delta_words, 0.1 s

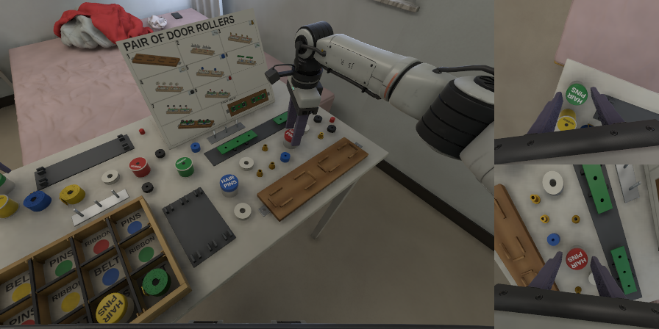R 136 456 476, 0 100 0, -10 0 99, 62. L -649 455 310, 0 100 0, 41 0 91, 62. Base. Head 0 52. Camera 503, 0 79 62, 100 0 0

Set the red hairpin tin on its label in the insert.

R right 1 down 2 tipaway 0 L right 1 down 3 tipaway 0 B500500500
